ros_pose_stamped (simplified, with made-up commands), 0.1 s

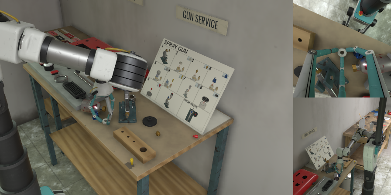R 396 -137 11, 0 0 -100, 14 99 0, 29, tips 0 -21 199, 18 10 199, -18 11 199. Base. Camera -129 -1076 814, 53 65 -54, 78 -63 0
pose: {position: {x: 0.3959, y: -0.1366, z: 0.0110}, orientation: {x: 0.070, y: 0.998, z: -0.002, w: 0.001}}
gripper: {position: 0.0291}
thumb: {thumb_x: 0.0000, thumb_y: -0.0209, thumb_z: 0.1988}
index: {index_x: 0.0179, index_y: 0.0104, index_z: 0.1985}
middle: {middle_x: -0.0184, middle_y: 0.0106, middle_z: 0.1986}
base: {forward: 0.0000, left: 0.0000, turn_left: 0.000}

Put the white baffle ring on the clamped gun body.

pose: {position: {x: 0.3954, y: -0.1368, z: 0.0098}, orientation: {x: 0.070, y: 0.998, z: -0.003, w: 0.000}}
gripper: {position: 0.0114}
thumb: {thumb_x: 0.0000, thumb_y: -0.0069, thumb_z: 0.1954}
index: {index_x: 0.0013, index_y: 0.0009, index_z: 0.1931}
middle: {middle_x: -0.0008, middle_y: 0.0010, middle_z: 0.1933}
base: {forward: 0.0001, left: -0.0001, turn_left: 0.000}
